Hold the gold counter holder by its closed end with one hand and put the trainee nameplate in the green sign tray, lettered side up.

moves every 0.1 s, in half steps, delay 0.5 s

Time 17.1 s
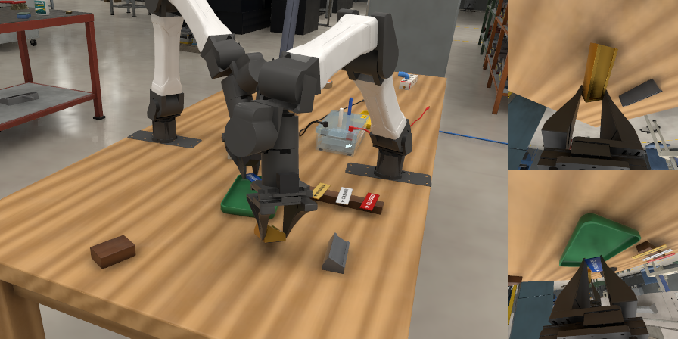C524 R500598470530578445589498546024 L507600412502595470598504518036

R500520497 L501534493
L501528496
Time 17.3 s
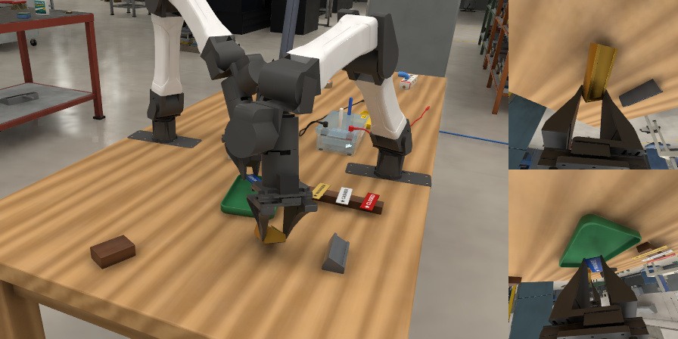C524 R500600469530578445589498546024 L507602412502595470598504518036

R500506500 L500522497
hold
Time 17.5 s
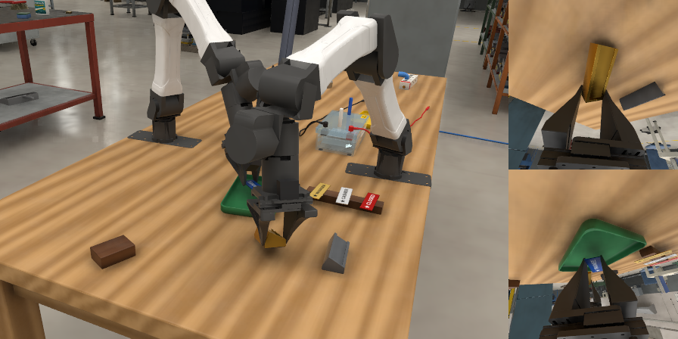C524 R500603468530578445589499546024 L507604412502595470598504518036

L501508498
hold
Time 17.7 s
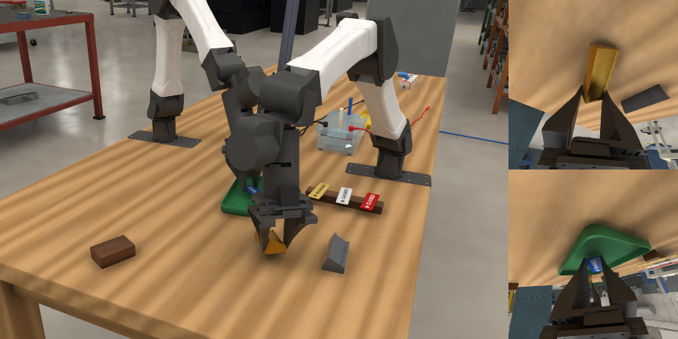C524 R500605467530578445589499546024 L507606411501595470598504518036

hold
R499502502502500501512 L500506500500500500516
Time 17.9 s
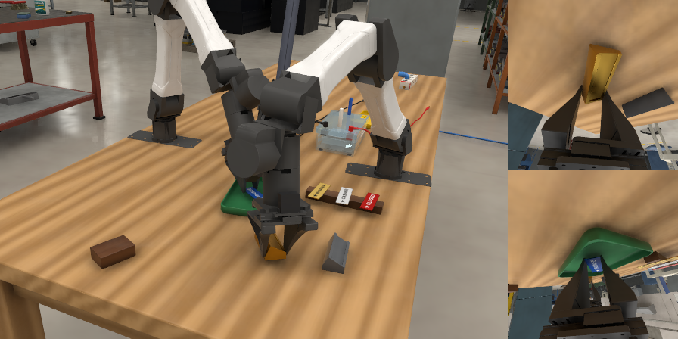C524 R500606467530578445589499546024 L507608411501595470598504518036

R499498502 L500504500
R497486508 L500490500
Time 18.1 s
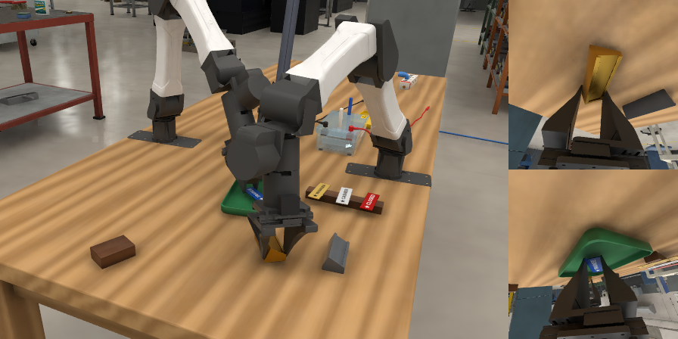C524 R500606467530578445589499546024 L507608411501595470598504518036

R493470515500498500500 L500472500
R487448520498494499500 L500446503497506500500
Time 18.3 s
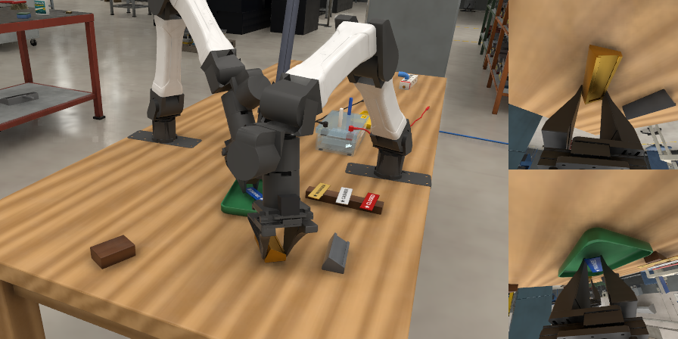C524 R500606467530578445589499546024 L507608411501595470598504518036

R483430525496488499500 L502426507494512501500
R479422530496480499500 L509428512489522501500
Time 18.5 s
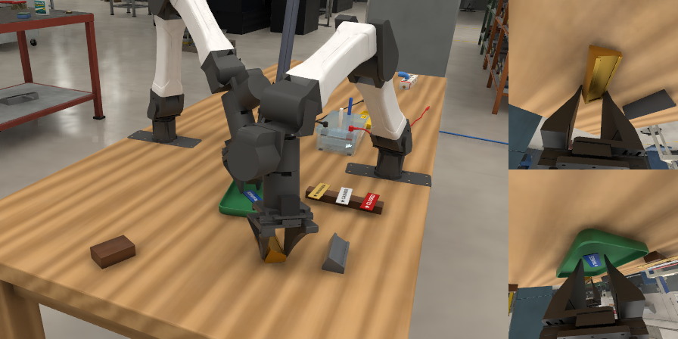C524 R500605467530578445589499546036 L507608411501595470598505518052

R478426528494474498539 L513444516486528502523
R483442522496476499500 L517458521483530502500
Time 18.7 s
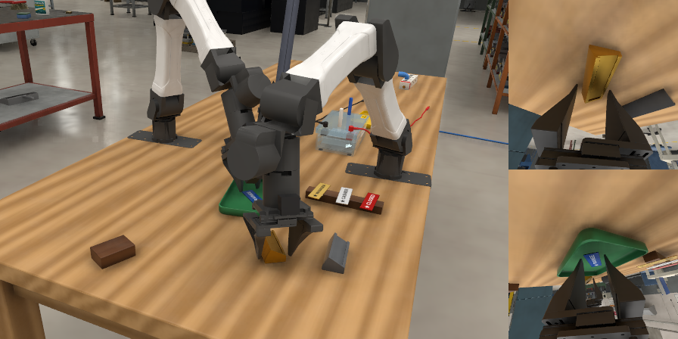C524 R500603469530578445588499547036 L507606411501595470598504518052

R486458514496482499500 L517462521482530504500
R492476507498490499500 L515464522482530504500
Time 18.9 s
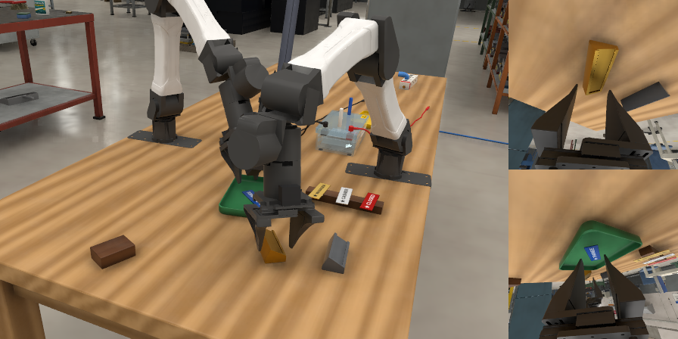C524 R499599470532577445587499548036 L507602411500595469599505516052

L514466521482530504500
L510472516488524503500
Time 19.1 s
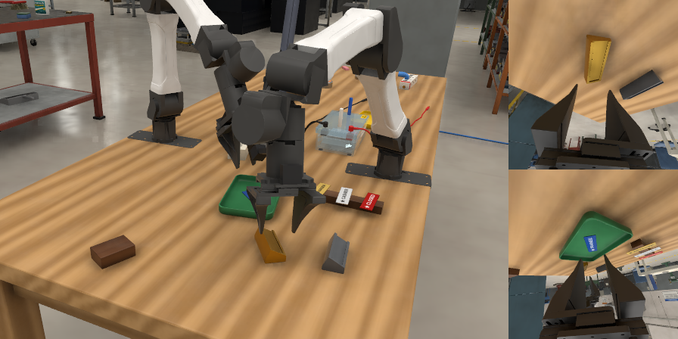C524 R496590473537576446583499556038 L508594413497593465600506506058

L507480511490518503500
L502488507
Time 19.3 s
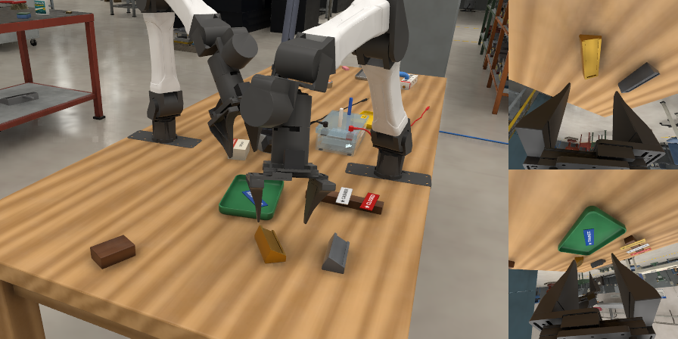C524 R495585475541575448579500561075 L510591415492591460600507496075

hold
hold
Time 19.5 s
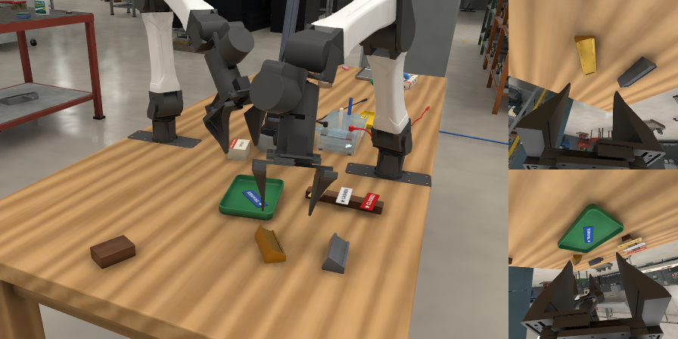C524 R494584475542575448578500563075 L511587417487589456599507486075

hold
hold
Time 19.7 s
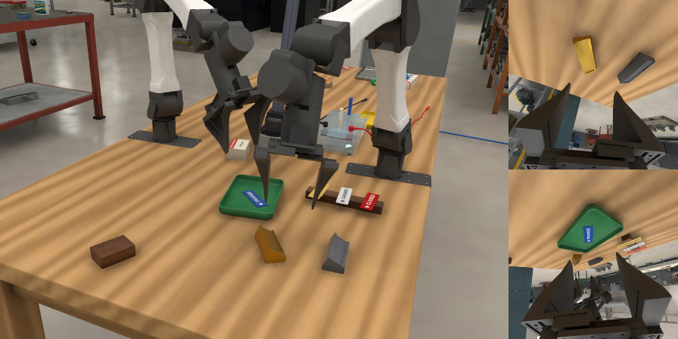C524 R494584475542575448578500563075 L512585418484587454598507480075

hold
hold
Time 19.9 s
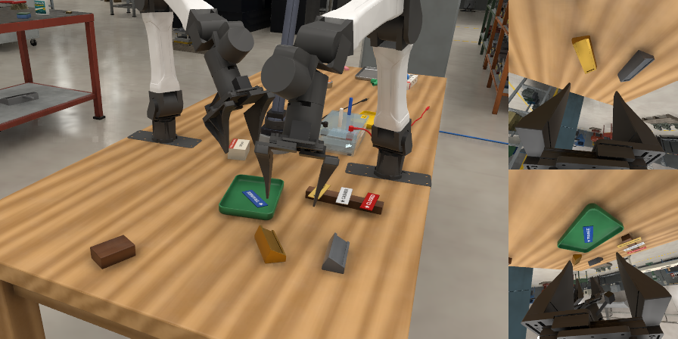C524 R494584475542575448578500563075 L513585418483587453597507478075

hold
hold
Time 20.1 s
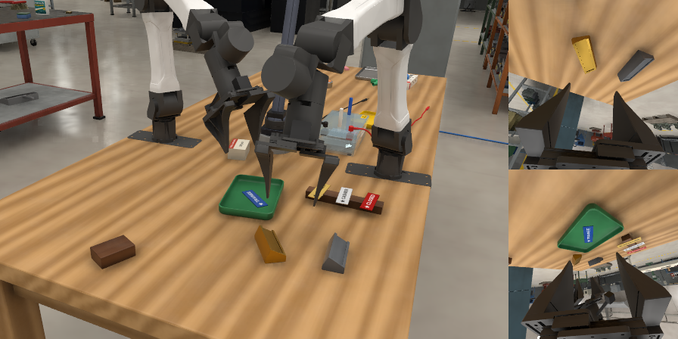C524 R494584475542575448578500563075 L513585418483587453597507478075

hold
hold
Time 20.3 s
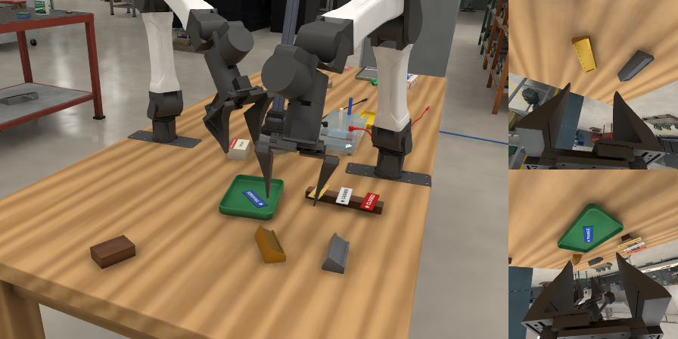C524 R494584475542575448578500563075 L513585418483587453597507478075

hold
hold
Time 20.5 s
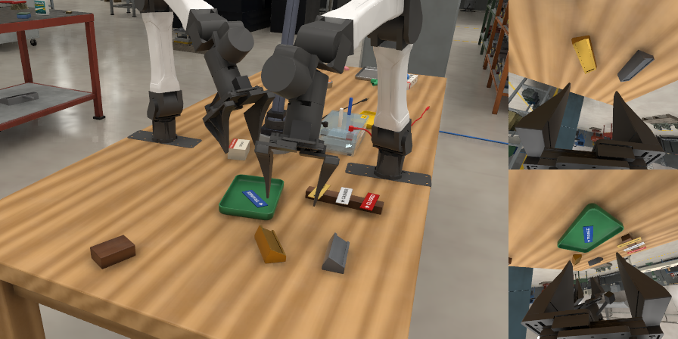C524 R494584475542575448578500563075 L513585418483587453597507478075

hold
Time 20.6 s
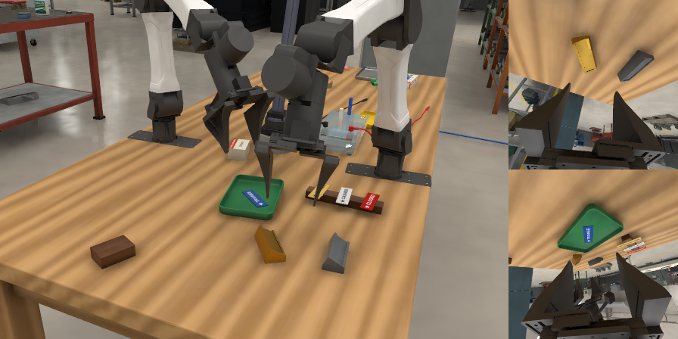C524 R494584475542575448578500563075 L513585418483587453597507478075

hold
hold
hold
hold
hold
hold
hold
hold
hold
hold
hold
hold
hold
hold
hold
hold
hold
hold
hold
hold
hold
hold
hold
hold
hold
hold
R499500502
done
